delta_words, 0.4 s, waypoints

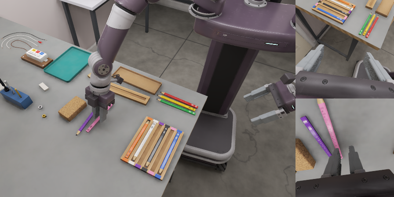R -172 672 458, -13 97 -23, 85 -1 -52, 22. L 358 575 426, -73 68 1, 9 8 99, 94. Camera 1522, 1 78 63, 100 -1 0

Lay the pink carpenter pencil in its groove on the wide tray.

R left 23 down 29 away 5 tipaway 0 L right 0 tipaway 0
